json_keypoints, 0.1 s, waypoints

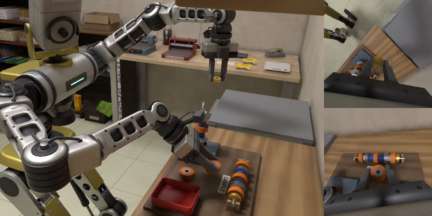R 585 -105 88, 75 16 -64, 21 -98 0, 40. L 537 198 234, 0 0 -100, 90 44 0, 29. Base. Camera 648 -786 554, -27 87 -41, 95 31 2
{"right": {"points": [494.9, -123.8, 165.6, 578.4, -75.4, 88.3, 591.0, -133.8, 88.5]}, "left": {"points": [537.1, 198.1, 354.3, 559.4, 208.9, 234.4, 515.5, 187.4, 234.3]}, "base": [0.0, 0.0, 0.000]}

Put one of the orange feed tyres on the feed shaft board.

{"right": {"points": [501.4, -138.5, 119.2, 585.5, -95.8, 40.9, 595.7, -144.6, 41.1]}, "left": {"points": [537.5, 198.3, 353.7, 546.9, 203.3, 233.8, 528.8, 194.5, 233.7]}, "base": [-0.1, -0.1, 0.000]}
